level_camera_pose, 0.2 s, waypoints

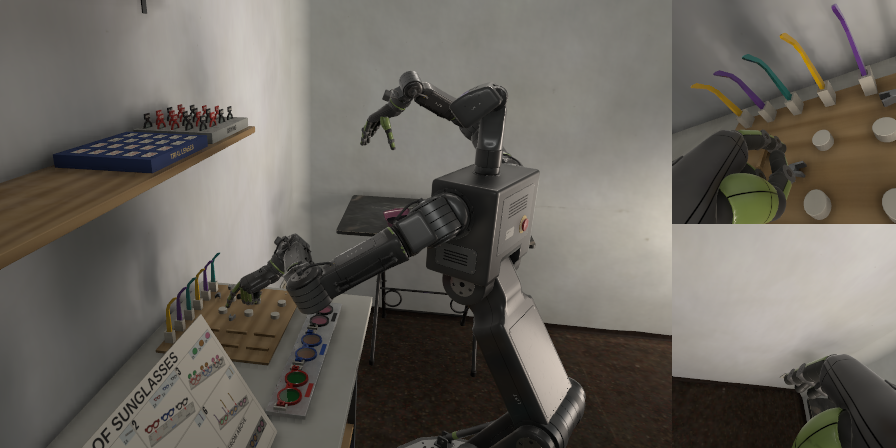R 142 330 1679, 0 100 0, -77 0 64, 96, tips 15 -12 123, 21 106 124, 4 106 125, -13 107 122, -28 104 102. L -238 737 1316, -15 99 2, 93 13 35, 0, tips 33 -78 94, 28 -110 122, 5 -40 64, -10 -37 59, -22 -37 55. Base. Camera 782, 0 34 94, 100 -1 0
R536582670500600500423500564096t500500500i500500500m500500500r500500500l500500500 L440684579485599502593513535000t500500500i500500500m500500500r500500500l500500500 B500500500

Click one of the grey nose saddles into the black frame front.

L439683582485599501594514530000t501500500l501500500
